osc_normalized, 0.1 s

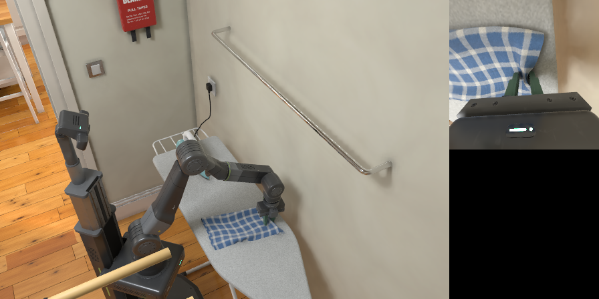R 520 268 892, -3 -2 -100, 82 57 -3, 22. Camera 732 -902 2372, -24 70 -67, 95 31 -3

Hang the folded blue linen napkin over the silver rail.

[-0.013, -0.014, 0.001, 0.000, 0.000, 0.000, 0.79]
